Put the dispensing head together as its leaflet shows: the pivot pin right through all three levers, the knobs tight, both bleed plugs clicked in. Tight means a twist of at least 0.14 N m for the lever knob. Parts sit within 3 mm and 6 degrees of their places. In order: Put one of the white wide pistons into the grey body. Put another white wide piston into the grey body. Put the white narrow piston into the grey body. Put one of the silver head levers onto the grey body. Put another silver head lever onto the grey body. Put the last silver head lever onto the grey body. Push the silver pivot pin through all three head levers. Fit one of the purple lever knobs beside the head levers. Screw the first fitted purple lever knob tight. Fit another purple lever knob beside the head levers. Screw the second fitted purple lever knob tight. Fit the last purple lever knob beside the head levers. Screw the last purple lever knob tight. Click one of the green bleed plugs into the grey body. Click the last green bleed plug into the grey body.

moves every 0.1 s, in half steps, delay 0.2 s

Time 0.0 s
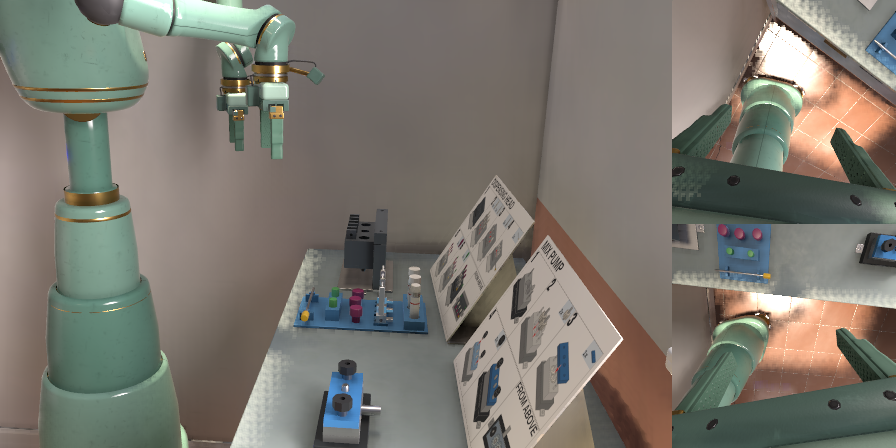C516 R472556570500600500525500403110e410487535 L443571668500600500523500403110e426460711

hold
B501498499
B502493496
B504485491
R501502496 L501500496 B507477486
B509471482
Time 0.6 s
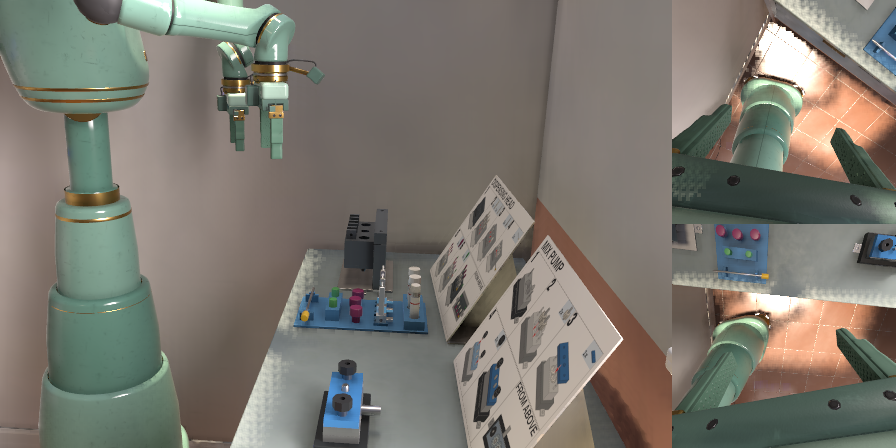C516 R472556566500600500523500403110e410487532 L445571665500600500522500402110e428460707

B511464479
B512459476
B513454473
B514450471
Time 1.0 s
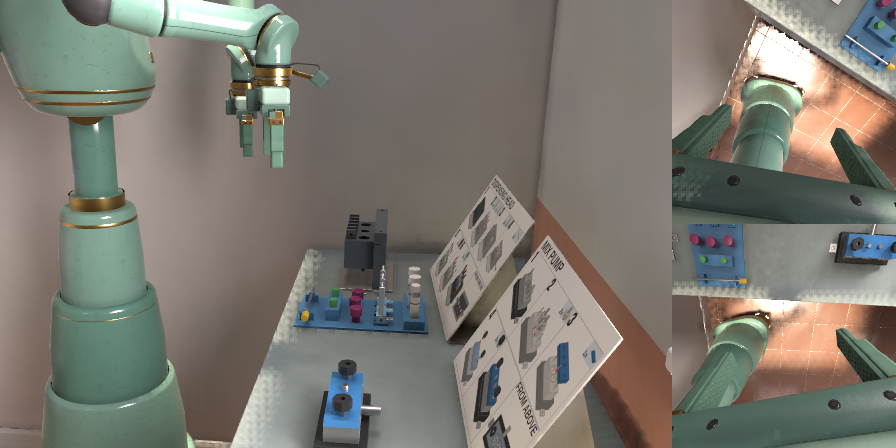C516 R475556545500600500517500401110e411487515 L453571645500600500516500401110e439460689

B515447469
B515445467
B515446468
B516446468
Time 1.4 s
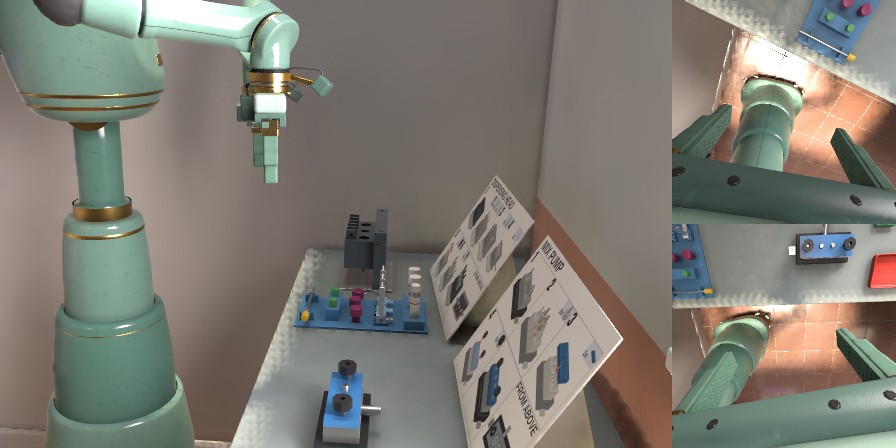C516 R476557514499600500508500400110e409487490 L463571616500600500507500400110e453460661

B515448469
B514451471
B513454473
B511460476
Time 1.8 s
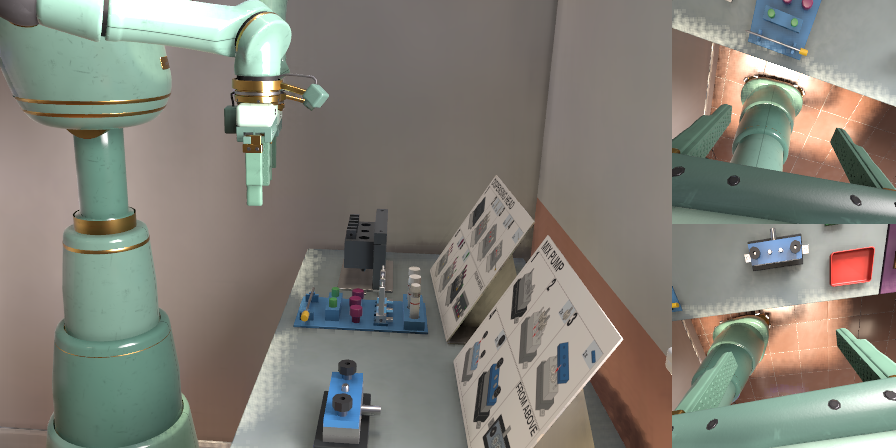C516 R473557483500600500499500400110e404487466 L471571585500600500497500400110e465460631

B510465480
B509472484
B507479487
B504487492
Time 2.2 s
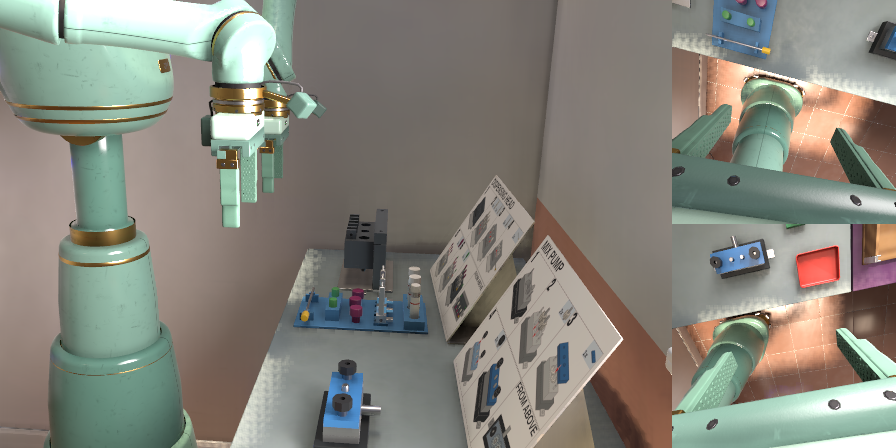C516 R470557462500600501492501400110e400487449 L474571564500600501491501400110e471460611

B502494497
hold
hold
hold
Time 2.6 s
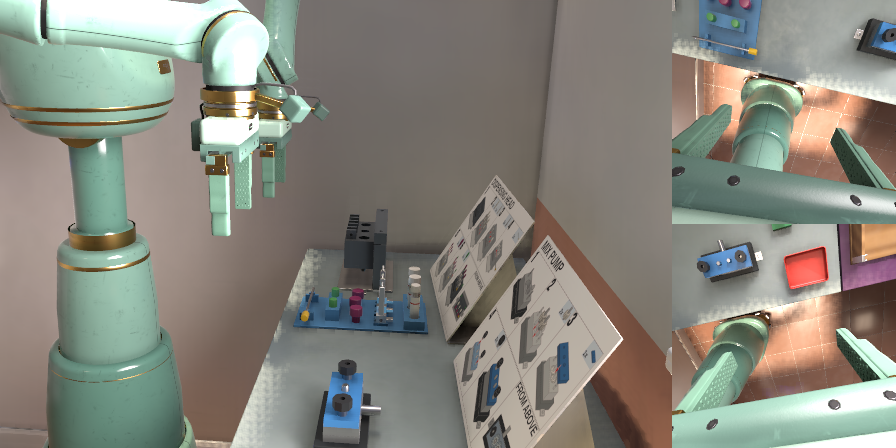C516 R469557457500600500491500400110e399487445 L475571559500600501490501401110e473460606

hold
hold
hold
hold
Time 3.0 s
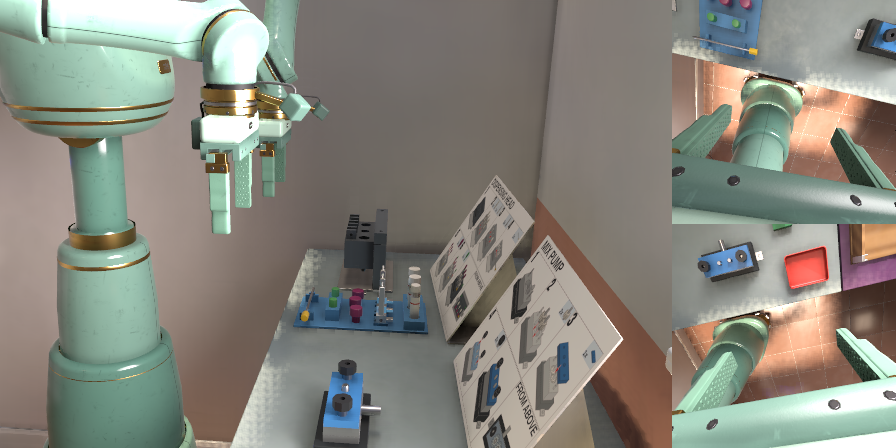C516 R469557457500600500491500400110e399487445 L475571560500600500490500401110e473460606

R499472501 L499500501500500500460
R499444501 L500500500500500500460
R500422500 L500498500500500500460
R500412500 L499498501500500500470
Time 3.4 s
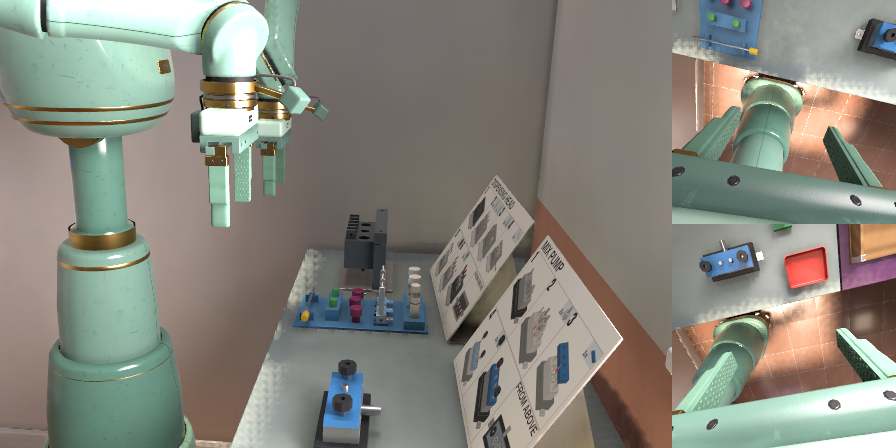C516 R469551458500600500491500400110e399484444 L475571560500600500490500401070e473460606

R500406500
R499408501
R499420501 L500500500
R497438500
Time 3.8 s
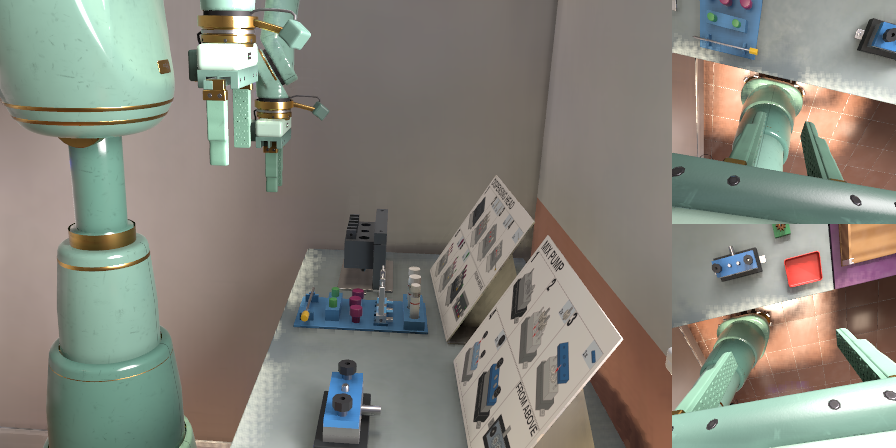C516 R469531457500600500491500400110e399474440 L475571560500600501490500401040e473460606

R499466499
R500488500
hold
hold
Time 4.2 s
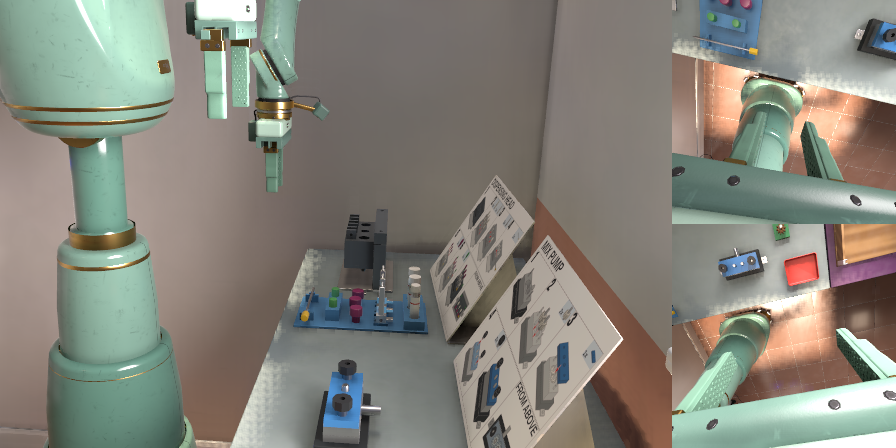C516 R469523457500600500491500400110e400470439 L475571560500600501490500401040e473460606

hold
L496498499499498501500
L489498494496490504500
L479496490490480510500e504500510
L470494481486468517500e506500517
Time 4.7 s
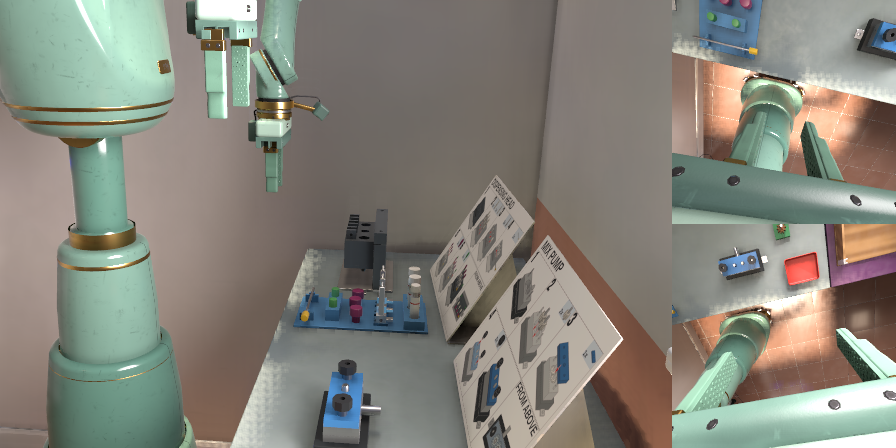C516 R469523457499600500491500400110e400470439 L474571559499600500491500400040e473461607

L463488474483456522500e507502521
L458482466479446530500e508504528
L457472456476434535500e510506535
L459460447474424542500e510506541
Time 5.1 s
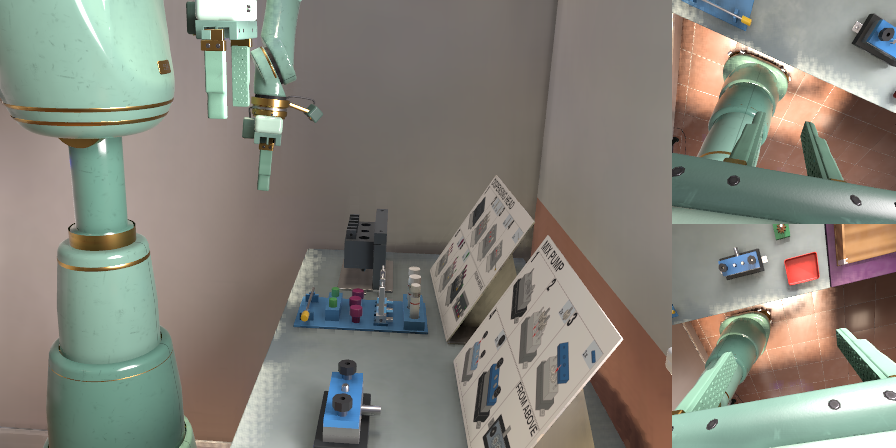C516 R469523457499600500491500400110e400470439 L467569555487598487519490402040e474461611

L467448440473414549500e510506544
L481434438471406556500e510508550
L499422436471396565500e508512557
L520412441473390572500
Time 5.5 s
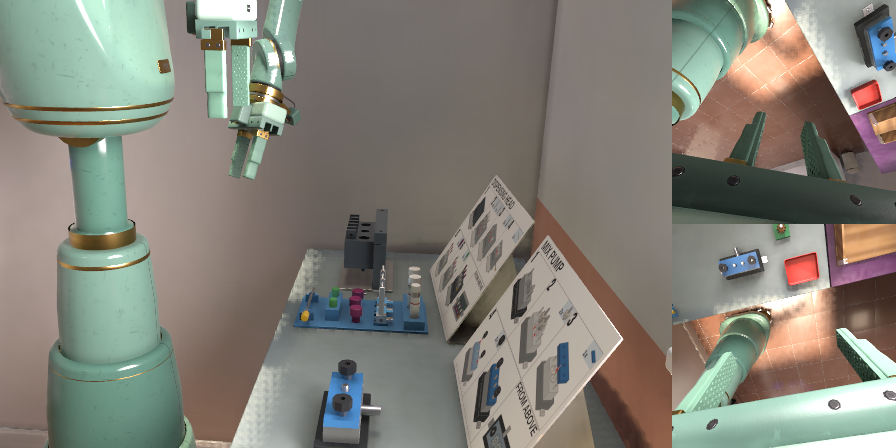C516 R469523457500600500491500400110e400470439 L459560543473586457574490434040e476461619

L541406451474388579500
L565402467472384586500
L586406488472382592500
L602414512470380597500
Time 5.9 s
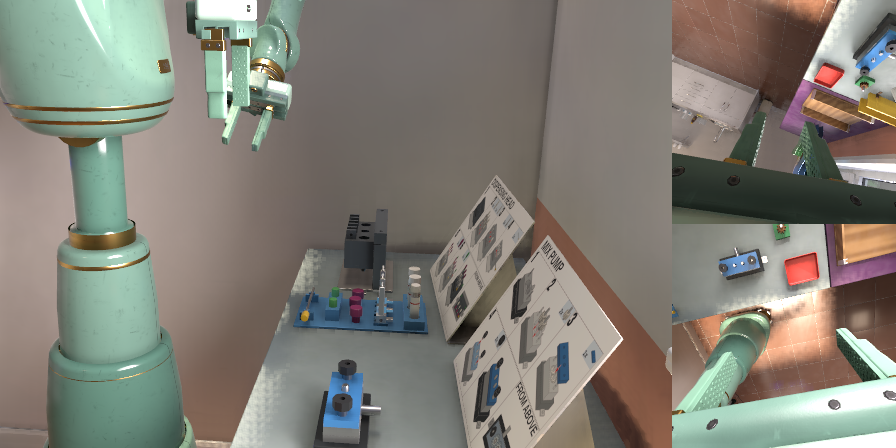C516 R469523457500600500491500400110e400470439 L465541531483562423593535508040e477462632

L610426538468380599500e491512576
L610444563467382597500e488508573
L603458584464384597500e484508572
L587474603464388594500e480508571
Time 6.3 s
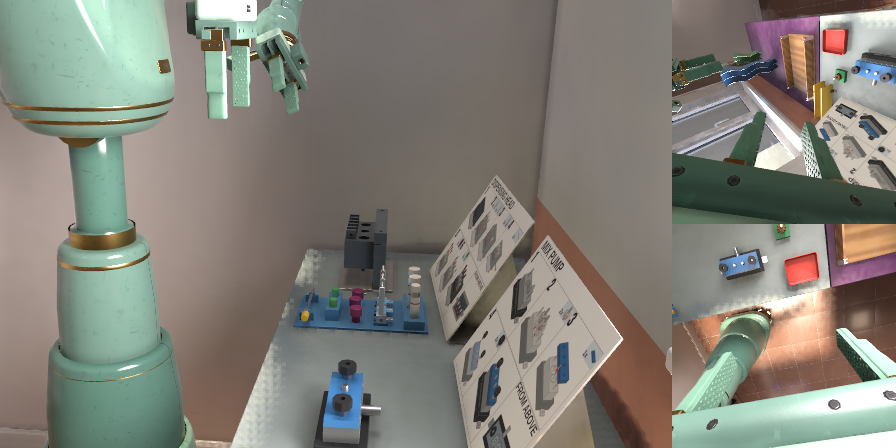C516 R469523457499600500491500400110e400470439 L487524535522545414516586549040e476463648

L570488617467390592500e478502569
L549502626470392586500e475504566
L526508629473398578500e474500562
L505510627475402569500
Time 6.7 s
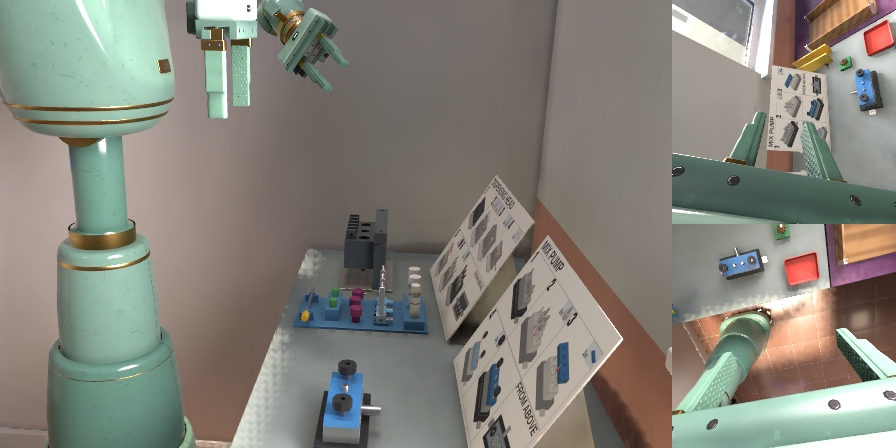C516 R469523457499600500491500400110e400470439 L505519557553554435430571502040e471464663

L488512622478408563500
L472512614484416558500
L462508604488422551500
L457504596493430544500e473494541
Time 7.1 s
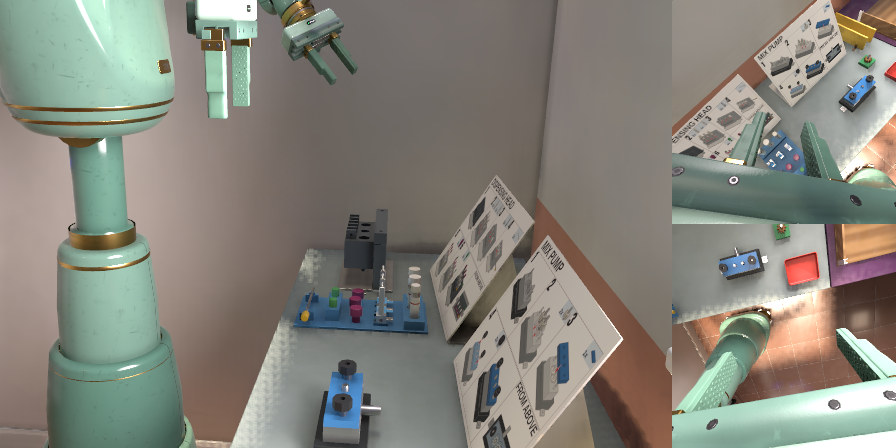C516 R469523457500600500491500400110e400470439 L505522584556574464426526438040e465464675

L454500584495438538500e473500535
L454498573497446531500e476494532
L457498562500454525500e480494525
L461496552501462521500e483494520
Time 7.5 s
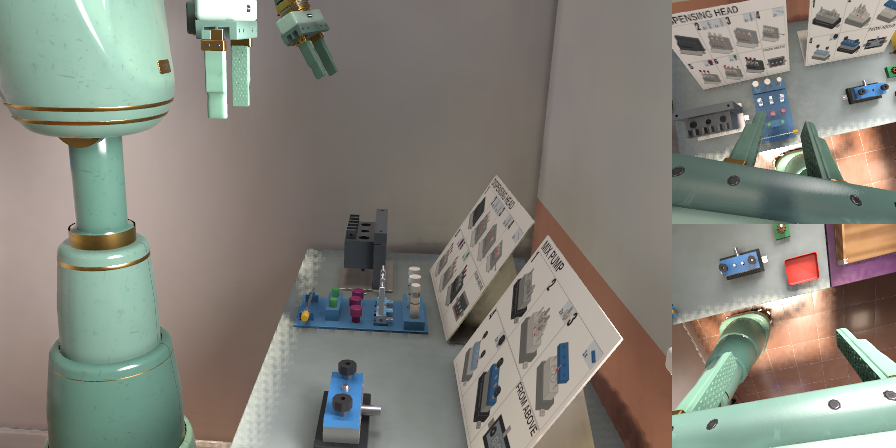C516 R469523457499600500491500400110e400470439 L496522603543589484460503408040e459463684

L467496541503470517500e486496517
L476494530503478511500e490496513
L483496520503486509500e494498508
L490498510
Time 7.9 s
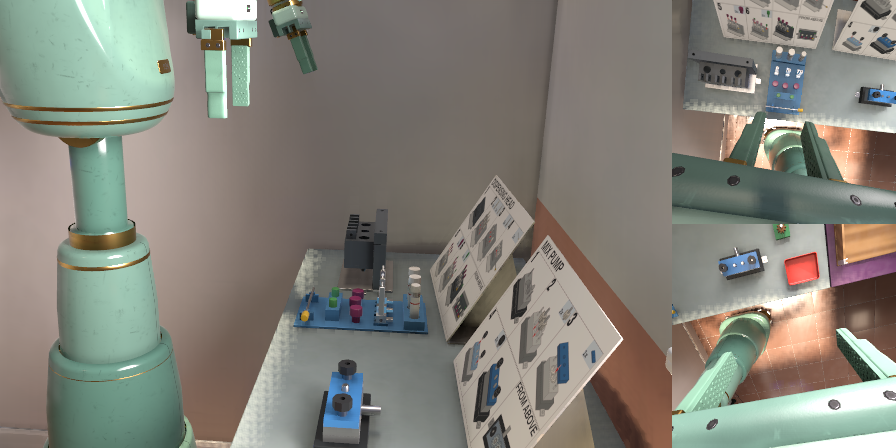C516 R469523457500600500491500400110e400470439 L488521614533594495485500401040e456462688

hold
hold
L534502497
L568506495
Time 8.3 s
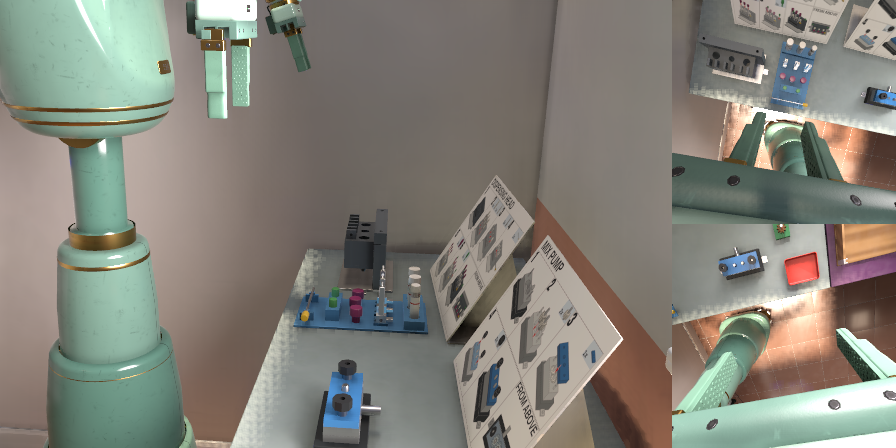C516 R469523457499600500491500400110e400470439 L487521616531595497489500401040e455462688

L592508491
L605508490
L608508490
L606508491499498499500
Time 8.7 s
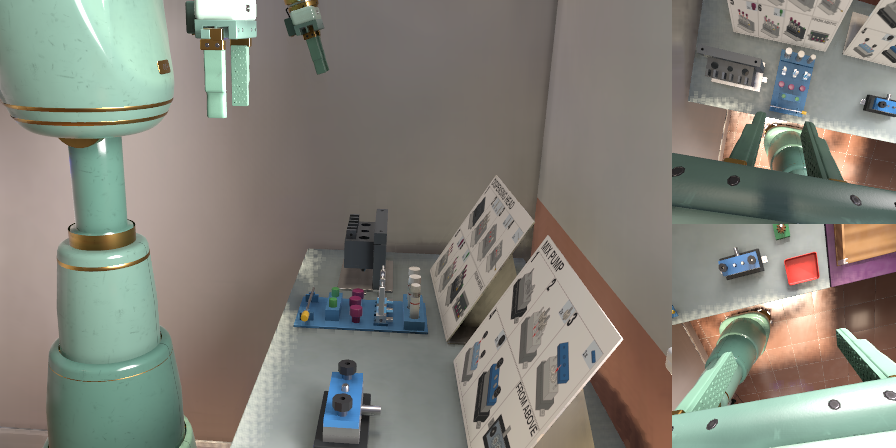C516 R469523457500600500491500400110e400470439 L502522614530595498489501401040e460463682

L606508491
L608508490499500499500
L608510490
L603512491
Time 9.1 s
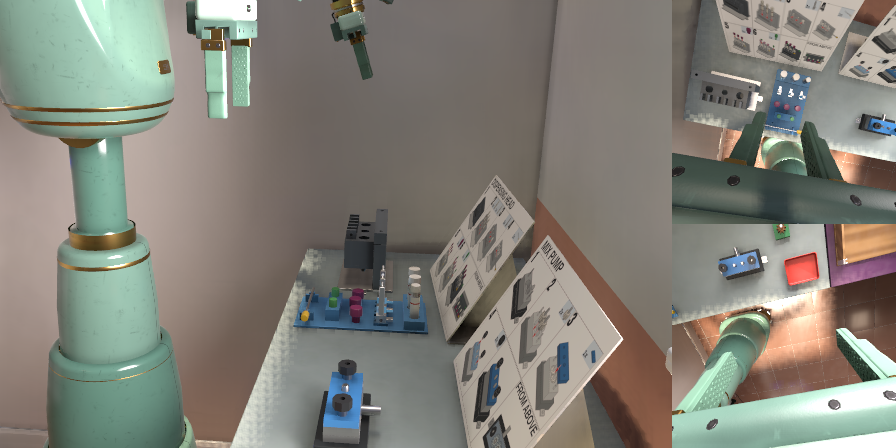C516 R469523457500600500491500400110e400470439 L525524612530595497490500400040e468466670

L579524492
L551534495
L524524499
hold
